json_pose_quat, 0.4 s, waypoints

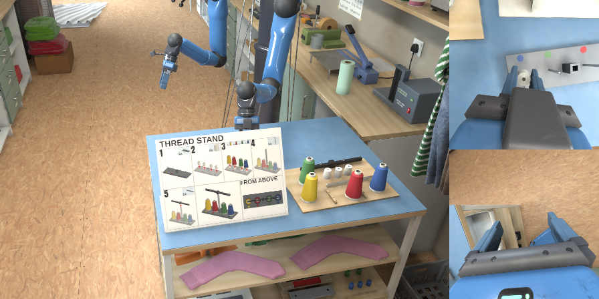R 430 -246 953, 41 -2 -91, -58 -78 -24, 94. L 562 417 935, 29 31 -91, 71 -71 -2, 28. Base. Camera 1669 1296 1836, -62 -56 -54, -68 74 2
{"right": {"position": [0.430, -0.246, 0.953], "rotation": [0.061, -0.922, 0.327, -0.201], "gripper": 0.094}, "left": {"position": [0.562, 0.417, 0.935], "rotation": [0.089, -0.903, -0.371, -0.198], "gripper": 0.028}, "base": [0.000, 0.000, 0.000]}

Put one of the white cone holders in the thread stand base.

{"left": {"position": [0.563, 0.417, 0.904], "rotation": [0.082, -0.902, -0.374, -0.200], "gripper": 0.000}}
